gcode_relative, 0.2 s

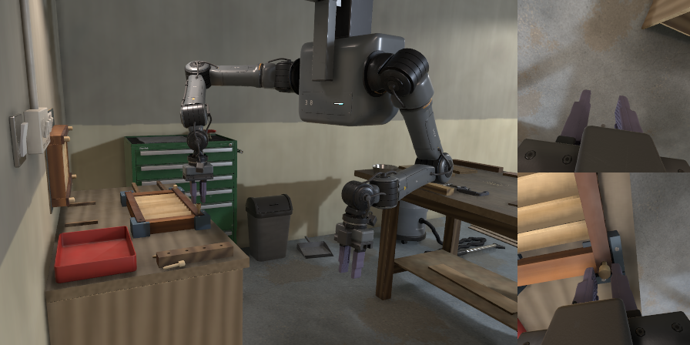R 409 -267 98, -1 -4 -100, -98 21 1, 21. L 227 260 -7, 11 3 -99, -4 -100 -4, 35. Base. Camera 1013 906 458, -58 -79 -20, -81 59 2

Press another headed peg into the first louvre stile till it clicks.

T1 G91 G1 X0.5 Y0.2 Z2.3
